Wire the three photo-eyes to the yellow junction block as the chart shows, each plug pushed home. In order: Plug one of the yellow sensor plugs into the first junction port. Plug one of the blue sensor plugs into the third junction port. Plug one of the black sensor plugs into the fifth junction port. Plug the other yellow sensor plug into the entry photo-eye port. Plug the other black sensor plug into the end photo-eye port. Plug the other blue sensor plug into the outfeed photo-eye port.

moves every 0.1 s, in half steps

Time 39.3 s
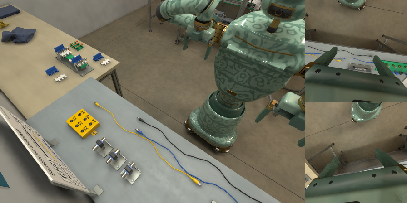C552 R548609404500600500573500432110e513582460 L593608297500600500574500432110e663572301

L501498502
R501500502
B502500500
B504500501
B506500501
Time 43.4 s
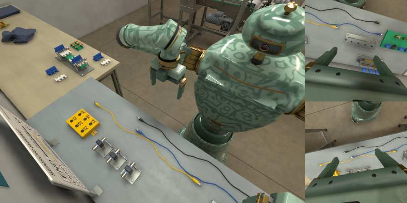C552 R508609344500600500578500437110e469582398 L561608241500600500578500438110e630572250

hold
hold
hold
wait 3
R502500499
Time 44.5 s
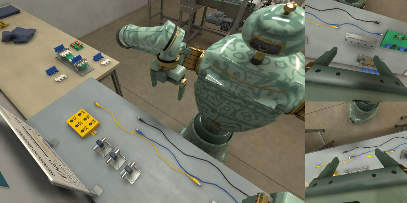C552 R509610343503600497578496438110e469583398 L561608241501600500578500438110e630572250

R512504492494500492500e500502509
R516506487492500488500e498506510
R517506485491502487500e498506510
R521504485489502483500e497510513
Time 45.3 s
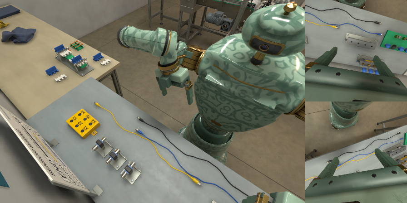C552 R519612336526595481571468437110e469585403 L561608241500600500578500438110e630572250

R545486475485512463500e500510518
R547480474485514458500e498514523
R549472473485518456500e498516523
R548462471486522451500e501512524
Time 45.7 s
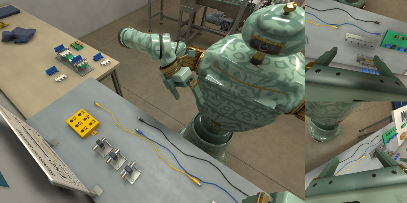C552 R530607329552578465547440435110e469588407 L561608241500600500578500438110e630572250

R545452468487524444500e501516524
R537442468490526440500e500516527
R529434465490530436500e503516523
R517426462492534432500e503516528
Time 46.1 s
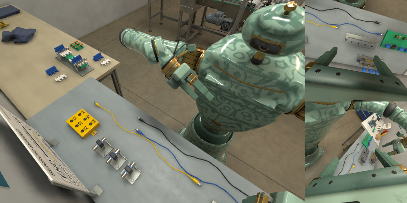C552 R537594321571546447501423436110e469591412 L561608241500600500578500438110e630572250

R498420461496538426500e505518527
R480418461497538423500e505518527
R460420460498542420500e506518526
R438424462501544419500e506520529
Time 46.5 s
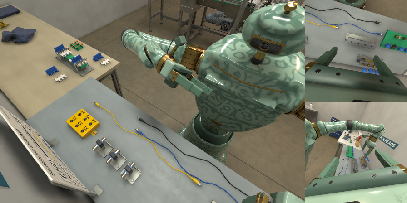C552 R531577313566504425442439446110e470594418 L561608241500600500578500438110e630572250

R417434464503544418500e507518528
R396446467502548416500
R380464476504550415500
R368484482505550417500
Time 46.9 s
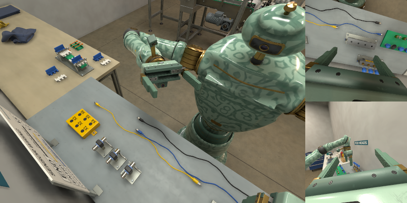C552 R508567306528475408404492473110e471598423 L561608241500600500578500438110e630572250

R358506485505552421500
R355528484508556427500
R359548482511556434500
R367564485514556444500e489490474
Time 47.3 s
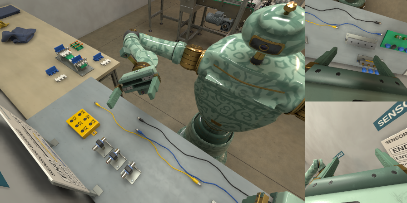C552 R477574303477479405411543512110e471599424 L561608241500600500578500438110e630572250

R376578494518558451500e488484468
R386588506521560458500e487484462
R399594518524560463500e489486461 Le500502500
R413592531527558469500e489486461
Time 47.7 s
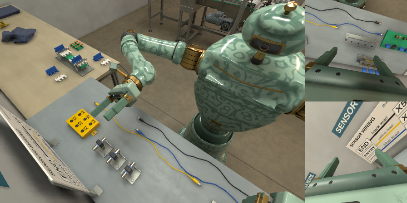C552 R456591304440502420438561548110e469597417 L561608241500600500578500438110e630572250

R425586542528556477500e490486462
R439576551532554484500e491486464
R450566557533552490500e492488462
R460556558533548494500e494488465
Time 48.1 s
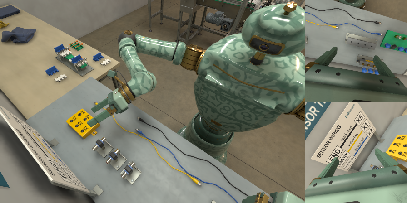C552 R440610316414528457476551582110e468594409 L561608241501600500578500438110e630572250

R466544562534544496500e495488469
R469532567535542498500e495486473
R467522573533542494500e498488483
R464514579529542490500e502486495 Le500500500
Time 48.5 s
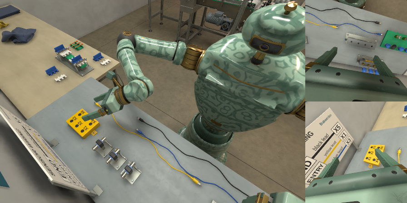C552 R434616329408537489502532595110e467592405 L561608241501600500578500438110e630571250

R467510582523538484500e504488504
R471508580516536478500e505490513
R477506574512534476500e505490518
R485504568508530476500e506486517
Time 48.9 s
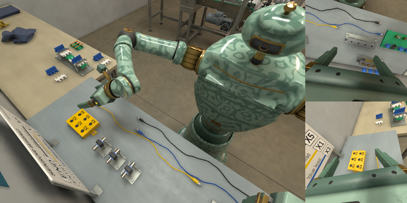C552 R427619348417552521534516593110e468590407 L561608241500600500578500438110e630572250

R490504561506526477500e505490520
R494504555504522478500
R497502547503518480500
R499502538500516482500
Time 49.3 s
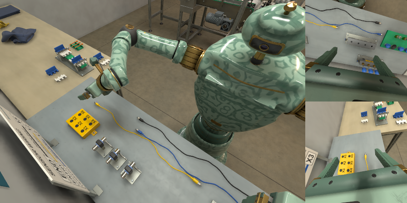C552 R426620359431563535549506587110e469588411 L561608241500600500578500438110e630572250

R500502531501514484500
R501502529502510486500
R502500521500508491500
R504500516499506494500
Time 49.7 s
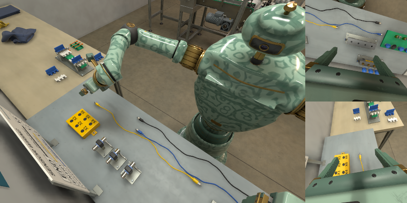C552 R426621364440569540556501583110e470588413 L561608241501600500578500438110e630572250

R503498510499504494500
R501498506
hold
hold
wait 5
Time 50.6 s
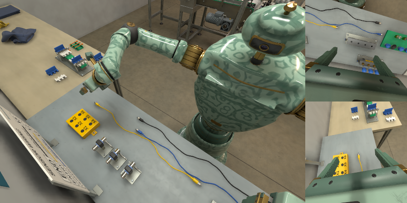C552 R426621365442571540557500582110e470587414 L561608241501600500578500438110e630572250

R503518501500500500460 L504500498
R503542501502500499460 L509500495
R501568502502500499460 L513498491
R501586502500500500461 L516498487
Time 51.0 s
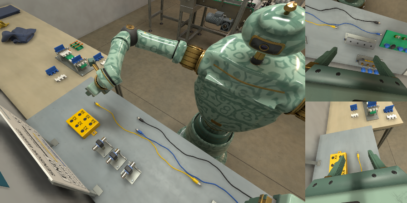C552 R427629365442571541557500582068e469591414 L562608240500600500578500438110e631572250

R501594502 L518498486
R503594501 L519500488
R503578501 L515500490
R501560502 L510498493
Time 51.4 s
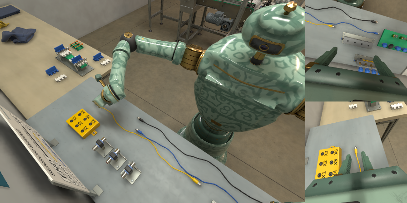C552 R427649365442570541557500582031e468599413 L566608237500600500578500438110e634573249

R501540502 L505498497
R501522502
R502510499
R502504499
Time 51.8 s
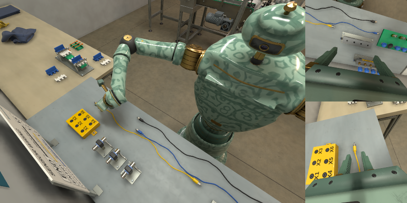C552 R427655365442570541557500582031e467601413 L566608237500600500578500438110e635573249

hold
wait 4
L501498502
R501500502500502500500
hold
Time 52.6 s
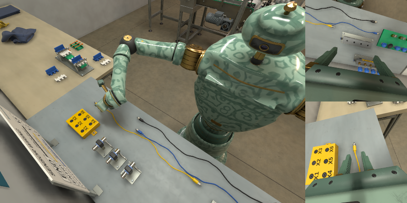C552 R427655365442571541558500582031e467601413 L566608237501600500578500438110e635573249

L503498501
hold
R498498501
R492502506
R481510512500504500500
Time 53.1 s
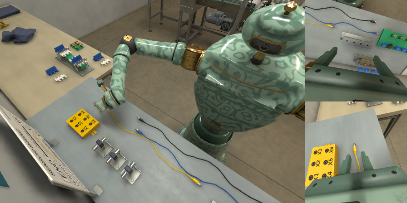C552 R425656366443571541558500581031e467601413 L567608237501600500578500438110e635572249

R467516519500506500500
R458518523500508500500
R463524523500508500500
R471526517498506501500
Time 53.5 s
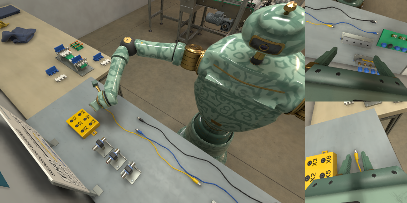C552 R417661371445571545563499578031e467603413 L566608237500600500578500438110e635572249

R485526510
R497524504
R500518500
R502510499
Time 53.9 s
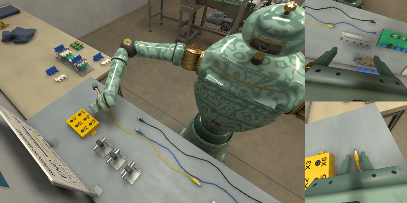C552 R416666372445571545563500577031e467605412 L567608237500600500578500438110e635572249

hold
hold
R503504501502500499469
hold
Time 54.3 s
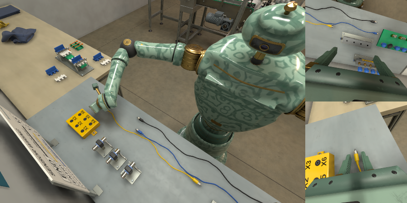C552 R416666372445570545563500577031e467605412 L567608237500600500578500438110e635572249

hold
hold
hold
hold
hold
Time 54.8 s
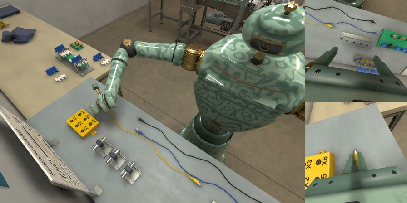C552 R416666371444570545563500578013e467605412 L567608237501600500578500438110e635573249

hold
R501496502496502496500
R501484497490506494500
R500464491483512493500
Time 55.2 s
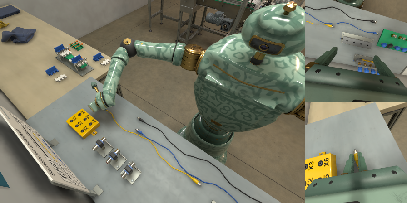C552 R416664371448574543566502575012e467605413 L566608237501600500578500438110e635573249

R499448485474516493500
R499444480469518491500
R498452479469518491500
R497460477470518490500
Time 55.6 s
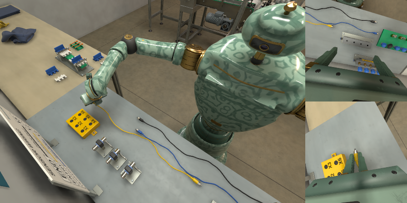C552 R415653366458585531575514564012e468601415 L567608237501600500578500438110e635572249

R498466474469518491500
R500472473469520491500
R500478473469520491500
R498480470469518491500
